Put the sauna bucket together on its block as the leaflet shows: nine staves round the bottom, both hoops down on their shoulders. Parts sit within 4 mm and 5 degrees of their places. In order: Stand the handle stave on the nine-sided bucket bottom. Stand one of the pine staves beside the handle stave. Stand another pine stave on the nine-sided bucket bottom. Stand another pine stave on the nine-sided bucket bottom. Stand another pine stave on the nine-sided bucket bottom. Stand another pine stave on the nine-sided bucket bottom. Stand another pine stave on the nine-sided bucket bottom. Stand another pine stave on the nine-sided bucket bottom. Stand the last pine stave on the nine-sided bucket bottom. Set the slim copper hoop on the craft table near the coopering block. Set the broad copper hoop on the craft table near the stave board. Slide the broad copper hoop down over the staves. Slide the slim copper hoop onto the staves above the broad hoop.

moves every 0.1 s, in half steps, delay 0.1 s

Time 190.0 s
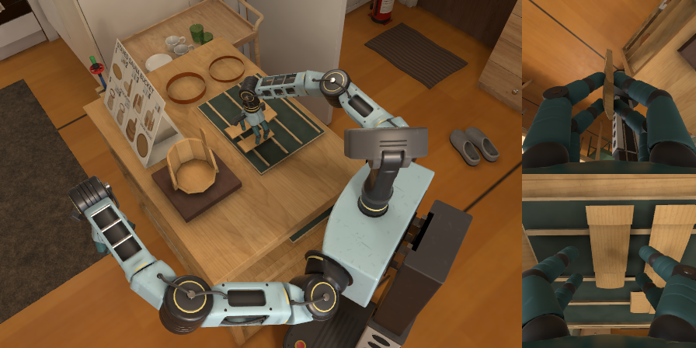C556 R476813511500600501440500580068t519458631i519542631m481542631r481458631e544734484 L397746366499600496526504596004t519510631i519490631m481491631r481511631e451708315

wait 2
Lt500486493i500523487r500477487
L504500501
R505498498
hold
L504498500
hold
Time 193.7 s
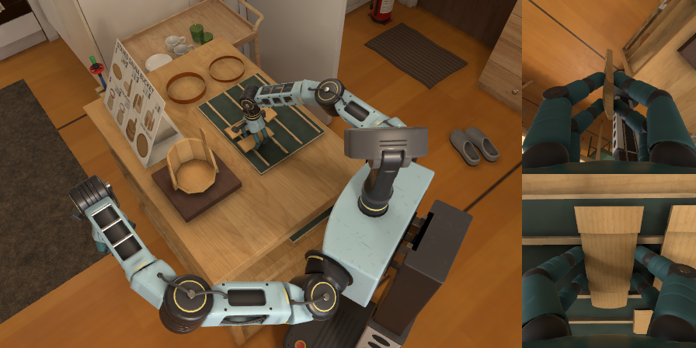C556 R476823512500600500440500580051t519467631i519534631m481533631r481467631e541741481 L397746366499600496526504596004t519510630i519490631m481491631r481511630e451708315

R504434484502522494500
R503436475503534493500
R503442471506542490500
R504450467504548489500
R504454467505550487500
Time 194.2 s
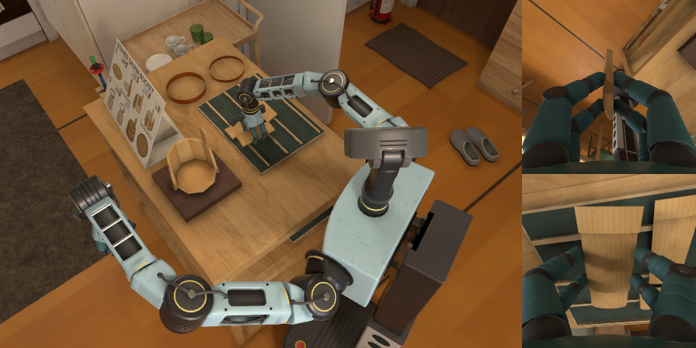C556 R476812509504600502452500588051t519467631i519534631m481533631r481467631e543733483 L397745366499600496526504596004t519510630i519490631m481491631r481511630e451708315

R504456467503550486500
R504456467503550486500
R503458465501550487500e477478482
R504460463499550487500
R504462463499550487500
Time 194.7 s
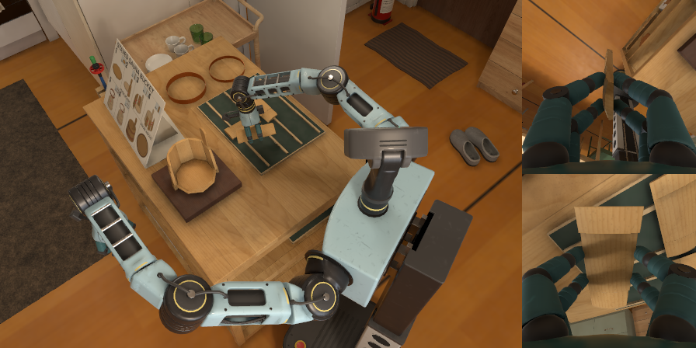C556 R477803503513599502485500599051t519467631i519534631m481533631r481467631e541728481 L397746366499600496526504596004t519510630i519490631m481491631r481511630e451708315

R504464461497548486500
R504466461497550486500
R503470458496550488500
R504472456496550488500
R505474455496548488500
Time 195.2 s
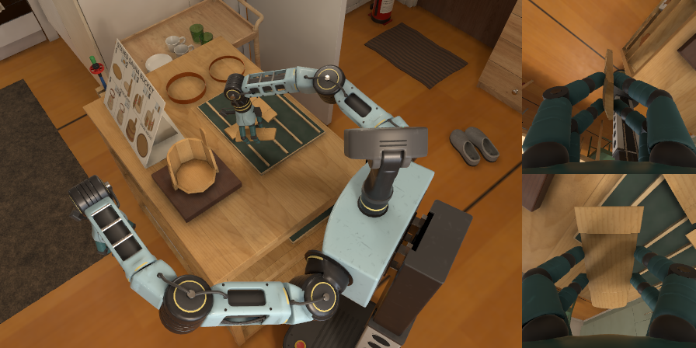C556 R477797495521598494519501598051t519467631i519534631m481533631r481467631e538725479 L397746366499600496526504596004t519510630i519490631m481491631r481511630e451708315

R507476453495548485500
R507478453495550485500
R506482451494550487500
R506482451494550489500 Lt500487494i500524486m500524487
R506484451494550489500
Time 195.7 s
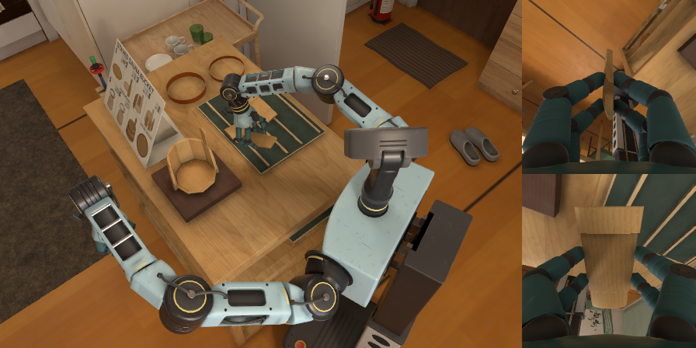C556 R478792486526595483551501586051t519467631i519534631m481533631r481467631e537724478 L397746366499600496526504596004t519510630i519490631m481491631r481511630e451708315

R507482449491550490500
R507484449491550490500
R507484449488550491500
R509484450488550491500e518488509
R507484449488550493500
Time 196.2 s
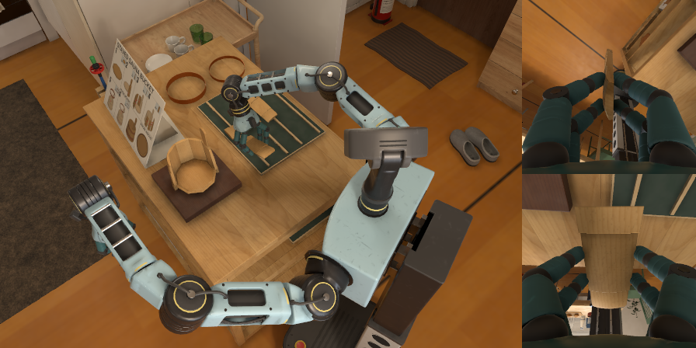C556 R478789476525592470577500563051t519467631i519534631m481533631r481467631e539723479 L397746366499600496526504596004t519510630i519490631m481491631r481511630e451708315

R509484450488550493500
R509484450487550495500
R509484450486550497500
R509484450486550497500
R507484449485550499500
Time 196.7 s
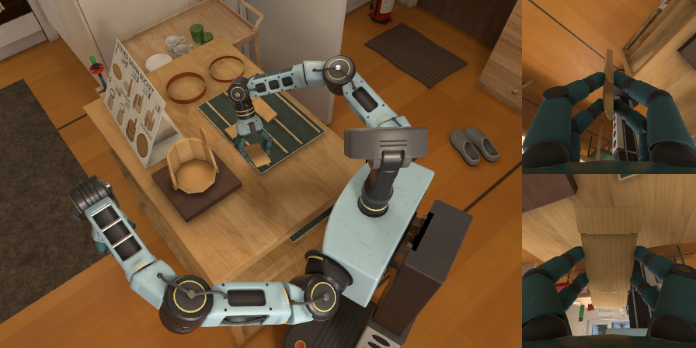C556 R479786466516588456594500533051t519467631i519534631m481533631r481467631e546720483 L397746366499600496526504596004t519510630i519490631m481491631r481511630e451708315

R507484449485550499500
R507484449485550499500
R509484450485548501500
R509486450485550501500
R509484450484550502500
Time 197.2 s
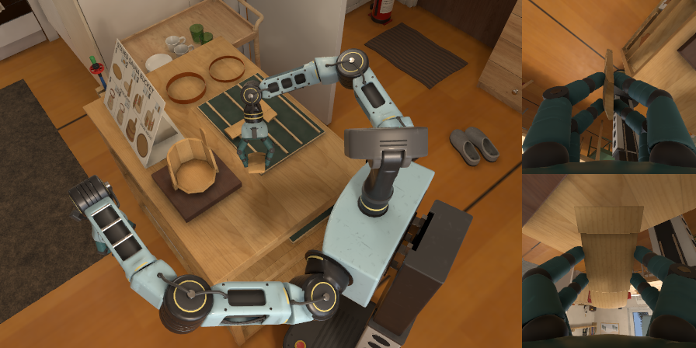C556 R480783455500584445600500500051t519467631i519534631m481533631r481467631e555718487 L397746366499600496526504596004t519510630i519490631m481491631r481511630e451708315

R509484448486550503500
R509484448486550503500e550486509
R509484448487550506500
R509484448487548506500
R508486452489544506500
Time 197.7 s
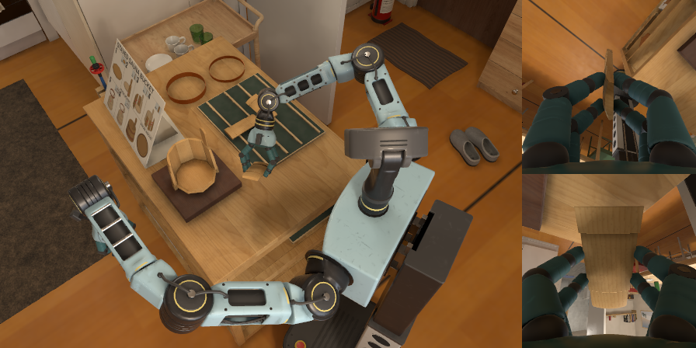C556 R481781445478578442594500466051t519467631i519534631m481533631r481467631e566716490 L397745366499600496526504596004t519510630i519490631m481491631r481511630e451708315

R508486458490538505500
R507490471492526503500
hold
hold
hold
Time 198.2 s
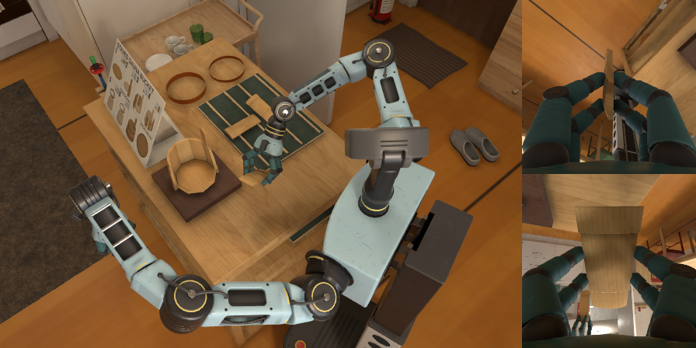C556 R481778438462574444583500444051t519467631i519534631m481533631r481467631e572714490 L397745366499600496526504596004t519510630i519490631m481491631r481511630e451708315

hold
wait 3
R502500501
R502502501
hold
hold
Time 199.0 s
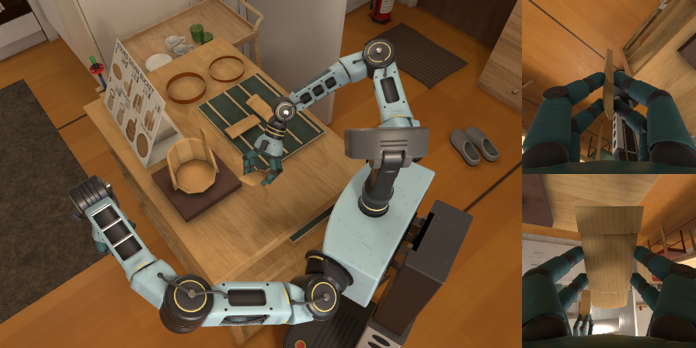C556 R481778438462574444583500444051t519467631i519534631m481533631r481467631e572714490 L397745366499600496526504596004t519510630i519490631m481491631r481511630e451708315

hold
B500499499
B499493489
B496482472
B493472455
B492468449
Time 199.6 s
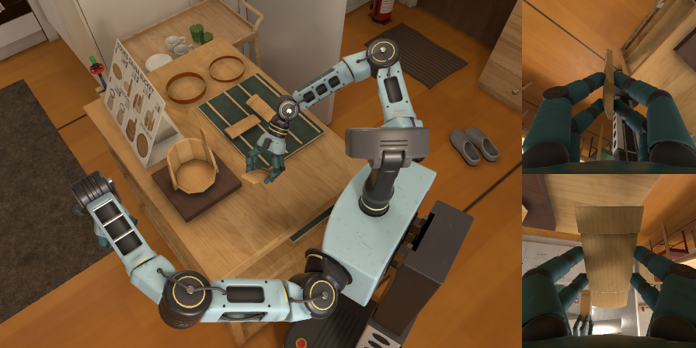C556 R485779442461574446581500441051t519467631i519534631m481533631r481467631e579714492 L398746373500600496530504595004t519510630i519490631m481491631r481511630e451708322

B493470454
B495480469
hold
hold
hold
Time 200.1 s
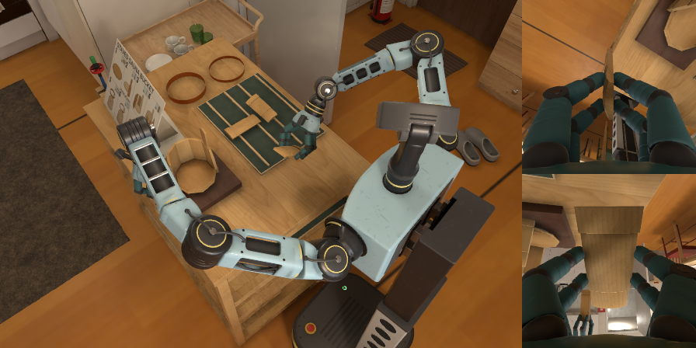C556 R509779462453573451572500431051t519467631i519534631m481533631r481467631e605714496 L414744406498600495542505591004t519510630i519490630m481491631r481511630e456708344

hold
hold
hold
hold
hold
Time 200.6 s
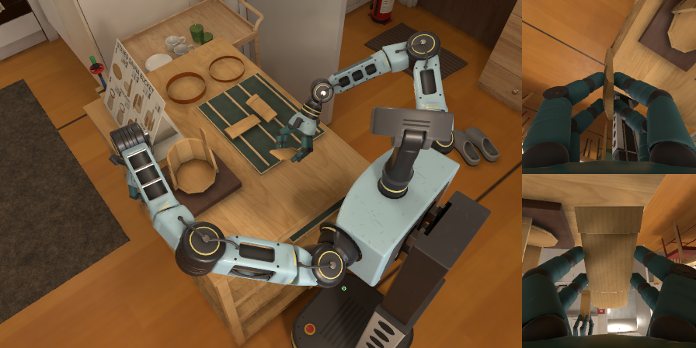C556 R507779460453573451572500431051t519467631i519534631m481533631r481467631e605714496 L412745404499600496542505591004t519510630i519490630m481491631r481511630e456707344

hold
hold
hold
hold
hold
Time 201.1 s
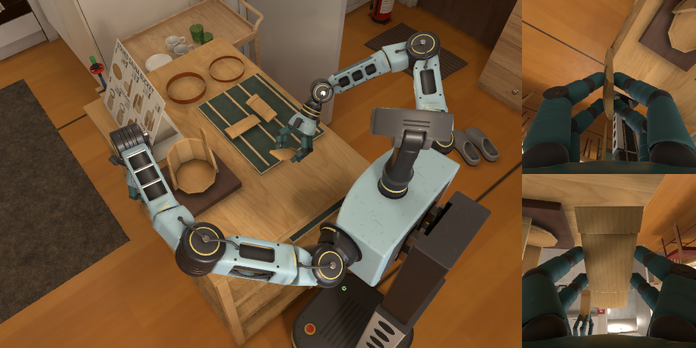C556 R506779460453574451572500431051t519467631i519534631m481533631r481467631e604714496 L411746403499600496542504591004t519510630i519490630m481491631r481511630e456708344

hold
B502495492
B507486475
B511476458
B513470449
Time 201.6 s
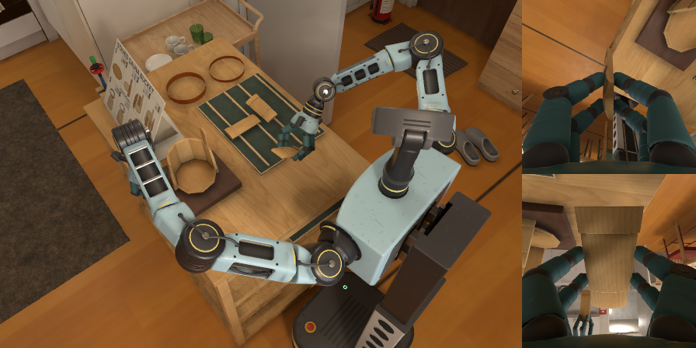C556 R509778463452574453570500429051t519467631i519534631m481533631r481467631e609714498 L412746408499600497544503590004t519510630i519490630m481491631r481511630e456708350

B512470450
B510477462
Lt500487495r500476486 B505489481
hold
hold
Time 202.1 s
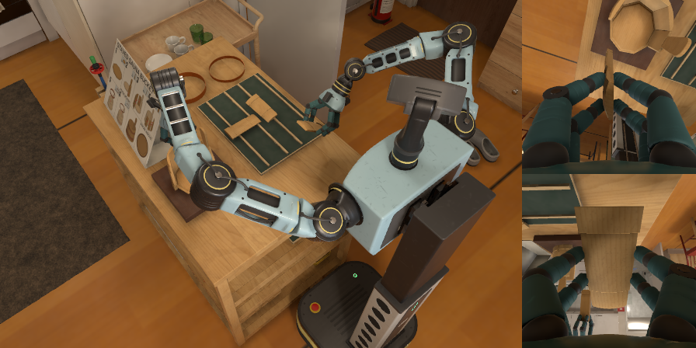C556 R530779487445573459559500419051t519467631i519534631m481533631r481467631e631714504 L427745448497600495557506582004t519510631i519490630m481491631r481510630e458707379

hold
hold
hold
hold
hold
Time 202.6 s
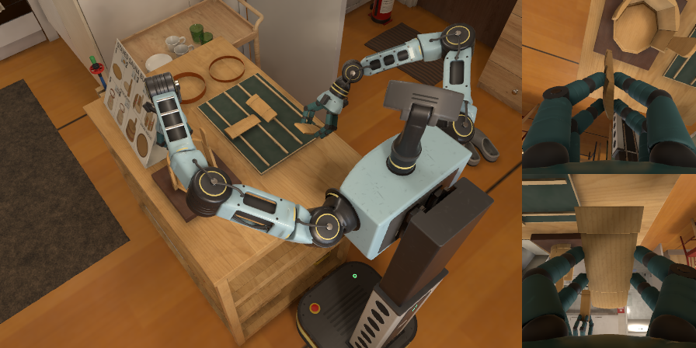C556 R528779485446574460559500420051t519467631i519534631m481533631r481467631e631714503 L425746445498600496557504582004t519510631i519490630m481491631r481510630e458708379

hold
hold
hold
hold
hold
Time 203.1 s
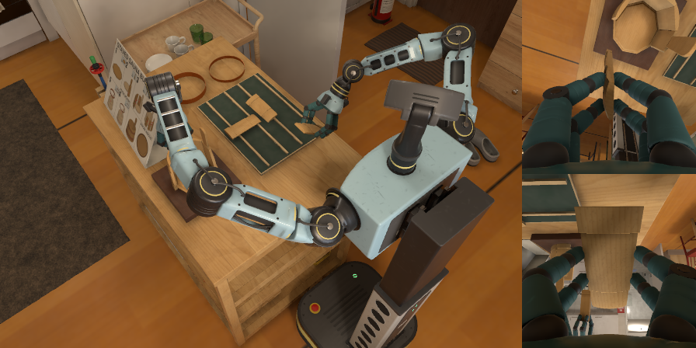C556 R528779484446574460559500420051t519467631i519534631m481533631r481467631e631714503 L425746445498600496557504582004t519510631i519490630m481491631r481510630e458708379

hold
L497512497
L490528498
L481554504
L472576506
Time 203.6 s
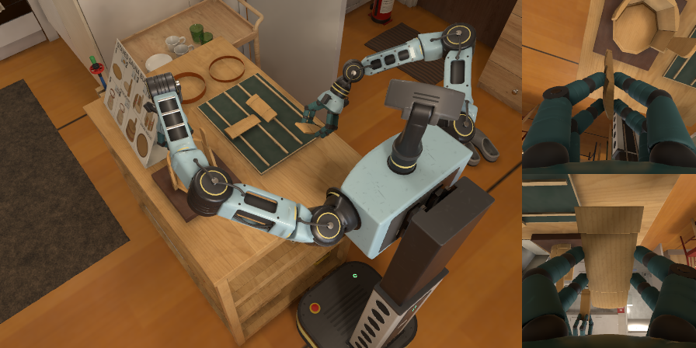C556 R528779485446574460559500420051t519467631i519534631m481533631r481467631e631714503 L424747445498600496557504582004t519510631i519490630m481491631r481510630e458708379

L465596508
L461606506
L459614506
L458616508502498501500
L460616508
